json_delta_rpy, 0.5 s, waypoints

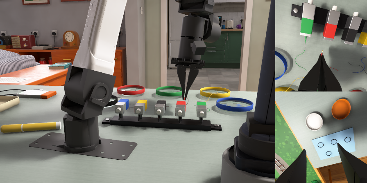R 398 -294 118, 3 0 -100, 1 100 0, 75. L 289 142 47, -14 7 -99, -11 99 9, 2. Camera -338 56 217, 92 31 -24, 31 -95 -2

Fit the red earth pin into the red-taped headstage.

{"left": {"position": {"x": -13.6, "y": 3.5, "z": -0.6}, "rotation": {"roll": -1.5, "pitch": 2.1, "yaw": 0.2}, "grip": 0.00}}
